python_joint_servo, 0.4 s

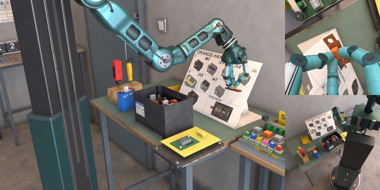R joints -47 36 79 -31 -84 -135, 495 355 205, 6 2 -100, -100 4 -6, 5, tips 0 -6 148, 17 10 153, -6 3 149. Torso joints 822. Base. Camera 615 -887 630, -37 86 -35, 93 37 -7
arm.servo_j([-0.824, 0.630, 1.386, -0.543, -1.465, -2.363])
arm.gripper.move(0.005)
arm.move_thumb(0.000, -0.006, 0.148)
arm.move_index(0.017, 0.010, 0.153)
arm.move_middle(-0.006, 0.003, 0.149)
torso.move(0.822)
base.move(0.000, 0.000, 0.000)

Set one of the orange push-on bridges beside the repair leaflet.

arm.servo_j([-0.824, 0.633, 1.375, -0.544, -1.459, -2.360])
arm.gripper.move(0.027)
arm.move_thumb(0.000, 0.014, 0.133)
arm.move_index(-0.022, -0.013, 0.120)
arm.move_middle(0.023, -0.013, 0.122)
base.move(-0.001, 0.000, 0.005)
